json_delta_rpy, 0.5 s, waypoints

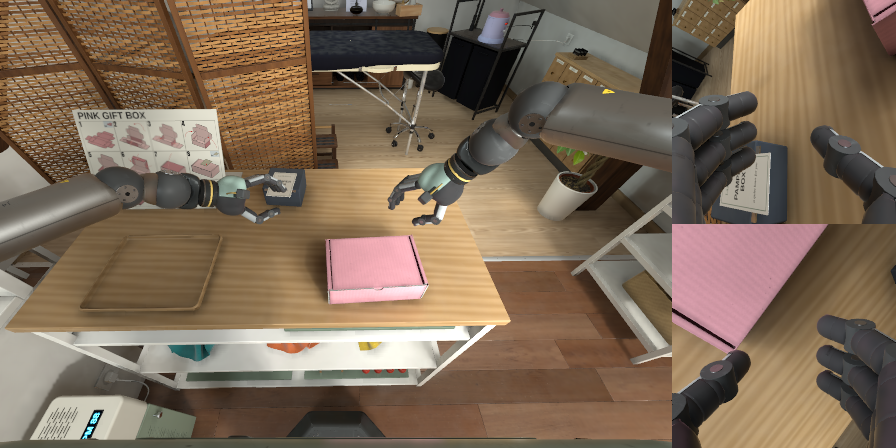R 576 -172 1034, 18 42 -89, 59 68 43, 48, tips 0 -34 145, 23 32 147, 0 31 147, -23 31 146. L 628 157 1018, 41 -76 -51, -70 10 -71, 39, tips 0 29 145, 23 -27 147, 0 -28 147, -23 -28 147. Base. Head 0 49. Camera 134 1 1489, 66 0 -75, 0 -100 0

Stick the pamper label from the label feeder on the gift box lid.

{"right": {"position": {"x": -0.1, "y": -0.1, "z": -0.1}, "thumb": {"thumb_x": 0.0, "thumb_y": -0.3, "thumb_z": 0.1}, "index": {"index_x": 0.0, "index_y": -0.1, "index_z": 0.1}, "middle": {"middle_x": 0.0, "middle_y": 0.3, "middle_z": 0.1}, "ring": {"ring_x": 0.0, "ring_y": 0.9, "ring_z": 0.4}}, "left": {"position": {"x": 78.2, "y": 68.1, "z": -26.8}, "rotation": {"roll": -2.3, "pitch": -11.6, "yaw": 2.5}, "thumb": {"thumb_x": 0.0, "thumb_y": 0.6, "thumb_z": 0.3}, "index": {"index_x": 0.0, "index_y": -0.3, "index_z": 0.2}, "middle": {"middle_x": 0.0, "middle_y": -0.3, "middle_z": 0.1}, "ring": {"ring_x": 0.0, "ring_y": 0.1, "ring_z": 0.1}}, "head": {"pan": 0.1, "tilt": -0.1}}
